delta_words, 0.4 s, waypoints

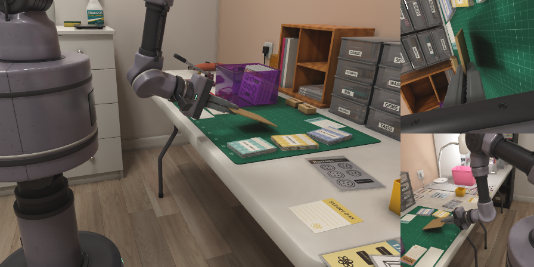R 97 264 871, 87 37 32, -35 93 -13, 3. Camera 1075, 1 37 93, 100 -2 0

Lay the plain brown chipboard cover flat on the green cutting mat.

R left 1 down 15 near 1 tipaway 0 open 17
